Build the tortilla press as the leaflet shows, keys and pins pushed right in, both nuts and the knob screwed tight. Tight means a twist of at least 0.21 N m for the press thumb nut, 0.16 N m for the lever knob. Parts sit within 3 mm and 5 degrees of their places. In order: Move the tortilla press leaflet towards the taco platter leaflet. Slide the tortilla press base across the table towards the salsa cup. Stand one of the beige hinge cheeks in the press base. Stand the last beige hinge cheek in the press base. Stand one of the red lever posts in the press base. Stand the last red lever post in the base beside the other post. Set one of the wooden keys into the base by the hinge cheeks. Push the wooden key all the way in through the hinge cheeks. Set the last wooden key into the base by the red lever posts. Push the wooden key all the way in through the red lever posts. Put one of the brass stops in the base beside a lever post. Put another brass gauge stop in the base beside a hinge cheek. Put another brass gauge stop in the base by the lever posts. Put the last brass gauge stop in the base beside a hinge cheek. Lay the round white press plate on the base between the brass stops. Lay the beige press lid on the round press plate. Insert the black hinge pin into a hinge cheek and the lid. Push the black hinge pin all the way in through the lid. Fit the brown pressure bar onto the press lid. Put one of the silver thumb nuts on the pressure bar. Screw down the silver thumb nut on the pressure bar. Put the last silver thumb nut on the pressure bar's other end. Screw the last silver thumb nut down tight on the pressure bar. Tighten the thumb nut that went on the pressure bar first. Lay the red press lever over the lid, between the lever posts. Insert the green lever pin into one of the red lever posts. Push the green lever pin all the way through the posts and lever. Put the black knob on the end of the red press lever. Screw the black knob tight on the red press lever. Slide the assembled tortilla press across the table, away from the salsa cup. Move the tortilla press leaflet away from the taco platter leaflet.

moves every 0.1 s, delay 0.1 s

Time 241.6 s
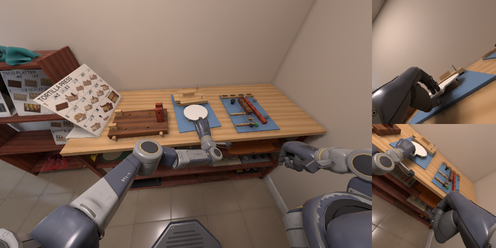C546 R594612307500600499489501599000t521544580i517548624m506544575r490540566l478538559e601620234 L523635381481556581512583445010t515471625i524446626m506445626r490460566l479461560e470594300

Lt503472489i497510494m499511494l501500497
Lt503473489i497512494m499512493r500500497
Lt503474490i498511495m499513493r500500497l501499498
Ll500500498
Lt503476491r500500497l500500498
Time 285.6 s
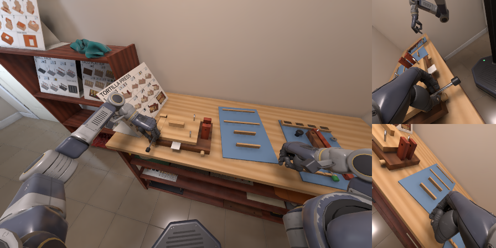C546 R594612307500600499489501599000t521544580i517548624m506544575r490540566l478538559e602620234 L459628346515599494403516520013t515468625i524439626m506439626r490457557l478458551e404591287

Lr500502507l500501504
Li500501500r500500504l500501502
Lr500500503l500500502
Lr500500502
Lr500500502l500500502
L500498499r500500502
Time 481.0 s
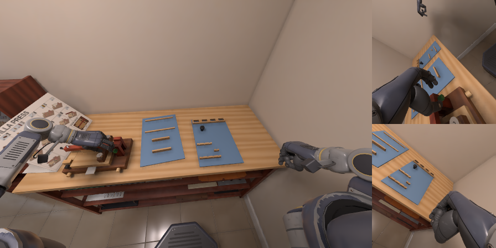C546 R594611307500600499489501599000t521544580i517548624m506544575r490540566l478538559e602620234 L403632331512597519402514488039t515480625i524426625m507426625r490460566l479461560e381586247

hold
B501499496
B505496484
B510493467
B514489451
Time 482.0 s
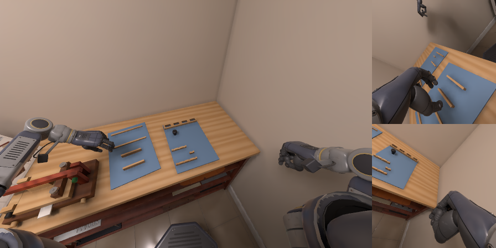C546 R594611307500600499489501599000t521544580i517548624m506544575r490540566l478538559e602620234 L403632331512598519402514488039t515480625i524426625m507426625r490460566l479461560e380586246

L499499497 B510492464
B505496481
hold
hold
hold
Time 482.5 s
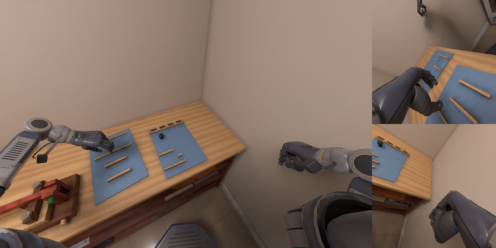C546 R594611307500600499489501599000t521544580i517548624m506544575r490540566l478538559e602620234 L403632331512598519402514488039t515480625i524426625m507426625r490460566l479461560e380586246

hold
hold
hold
hold
hold
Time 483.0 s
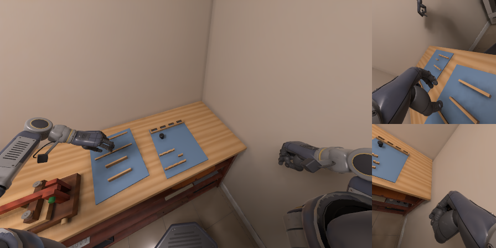C546 R594611307500600499489501599000t521544580i517548624m506544575r490540566l478538559e602620234 L403632331512597519402514488039t515480625i524426625m507426625r490460566l479461560e381586247

L501499499500499500500
L508501506499493500500
L516502513498486499500
L525504521497479499500
L532505526497473499500e502504501
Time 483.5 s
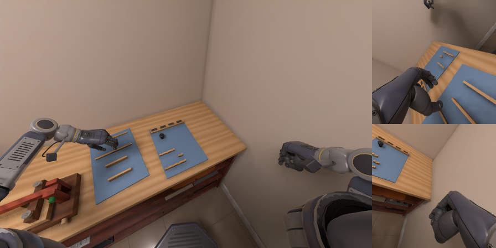C546 R594611307500600499489501599000t521544580i517548624m506544575r490540566l478538559e602620234 L409633337509598518406514469039t515480625i524426625m507426625r490460566l479461560e382588247

L536506529497469499500e501500505
L536507530497468499500e501496511
L534509529497469498500e501491518
L532510527497470498500e502487524
L531511525497472498500e507494529
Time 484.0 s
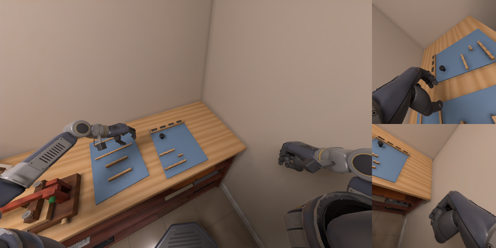C546 R594611307500600499489501599000t521544580i517548624m506544575r490540566l478538559e602620234 L427639353502599513439512422039t515480625i524426625m507426625r490460566l479461560e382584255

L531511525498473499500e515512529
L530513525498472499500e523525531
L531515527497469499500e531526537
L532518529497468499500e538523542
L533520529497467499500e544518544
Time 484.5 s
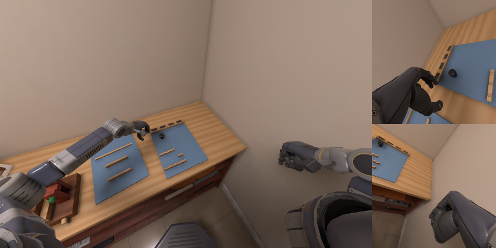C546 R594611307500600499489501599000t521544580i517548624m506544575r490540566l478538559e602620234 L444647368500600507489507401039t515480625i524426625m507426625r490460566l479461560e395594274

L531522528496467499500e550513544
L529521527496469499500e553507541
L525519522497473500500e551502535
L519513515498479500500e541499525
L511507509499487500500
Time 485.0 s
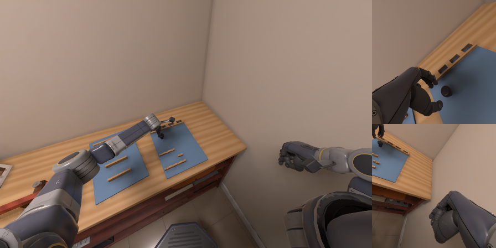C546 R594611307500600499489501599000t521544580i517548624m506544575r490540566l478538559e602620234 L458657381501600500540500408039t515480625i524426625m507426625r490460566l479461560e420597294

L504503504500494501500
hold
hold
hold
hold
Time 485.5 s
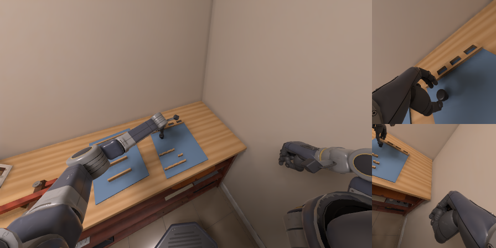C546 R594611307500600499489501599000t521544580i517548624m506544575r490540566l478538559e602620234 L459658383500600500545500411039t515480625i524426625m507426625r490460566l479461560e423597296

hold
L498499499
hold
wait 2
L500508499
L501517499501501500500
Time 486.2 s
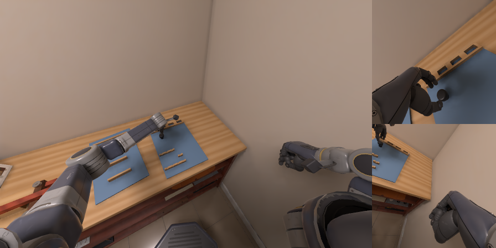C546 R594611307500600499489501599000t521544580i517548624m506544575r490540566l478538559e602620234 L459658383500600500545500411039t515480625i524426625m507426625r490460566l479461560e423597296

L501519499
L500515499
L499509499
hold
hold
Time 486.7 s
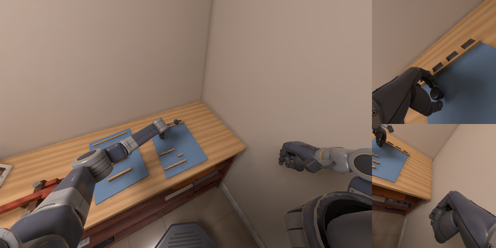C546 R594611307500600499489501599000t521544580i517548624m506544575r490540566l478538559e602620234 L459666383500600501544501410039t515480625i524426625m507426625r490460566l479461560e426600295

Lt500494500i500505500m500505500
Lt500493500
Lt500493500i500505500m500505500
Lt500498500
Lt501489497i499505499m500505498r500500499l500500499
Lt503475491i498512496m499512495r500500497l500500497
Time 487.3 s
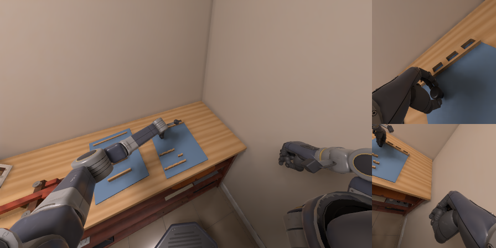C546 R594611307500600499489501599000t521544580i517548624m506544575r490540566l478538559e602620234 L459666383500600501544501410028t515475625i524431626m506431626r490460566l479461560e426600295

Lt504465485i498517494m499517493
Lt503469487i498516495m499516494r500500497l501500497
Lt503469488i498517495m500517494r500500497l501500498
Lt502470488m500516494r500500497l501500498
Lt502473489i498515495m500515494r500500497l500500498
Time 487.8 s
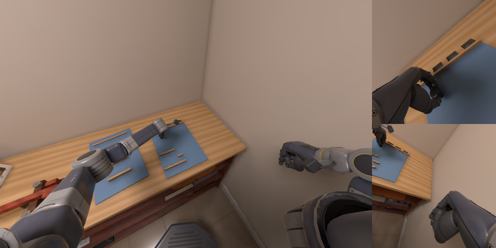C546 R594611307500600499489501599000t521544580i517548624m506544575r490540566l478538559e602620234 L459666383500600501544501410023t516471624i524433625m506432625r490460562l479460556e426600295

L500498499t501478493i498511497m499511496r500500497l500500498
L500489499t501481494i498510497m499510496l500500498
L499479498t501483495i498509498m500509497r500499498l500499498
L499470499t501484495i498508498e492488503
L499467499t501484495m500508497r499499498l500499499e492485505
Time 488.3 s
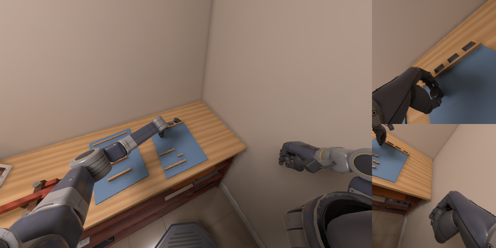C546 R594611307500600499489501599000t521544580i517548624m506544575r490540566l478538559e602620234 L459660383500600501544501410024t515472624i524433625m506432625r491460558l479460552e423598295

L499470499l500499499
L499478498t501481494i499510497m500509496r499499499
L499487499t501478493i499511497m500511496r500498499l500499499
Lt501477492i499512497
Lt502476492m499512496
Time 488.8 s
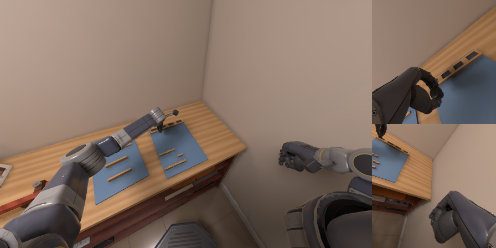C546 R594611307500600499489501599000t521544580i517548624m506544575r490540566l478538559e602620234 L459648383500600501544501410024t515472624i524433625m506432625r490458556l478458551e421594296

hold
Lt502478493
B499506506
Lt502479493i498510497m500510496 B498516516
Lt502480494 B496528527
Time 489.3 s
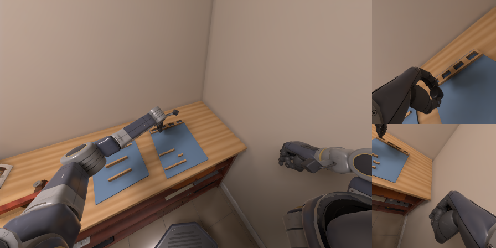C546 R594611307500600499489501599000t521544580i517548624m506544575r490540566l478538559e601620234 L459649383500600501544501410024t515472624i524433625m506433625r490457556l478458551e420594296

Lt502481494i498509497 B494538538
L494500498m500509497 B492548547
B491555554
Lt501479493i499510497m500510496 B490559559
Lt501478493i499511497m500511496 B488562563
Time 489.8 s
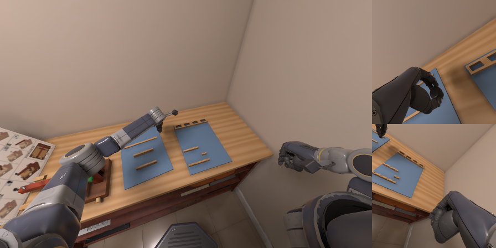C546 R593611307500600499488501599000t521544580i517548624m506544575r490540566l478538559e598620235 L459649382500600501544501410024t515472624i524433625m506432625r490457556l478458551e416594293

B488563564
Li498511497 B489562562
B490559559
B490554554
B492547547
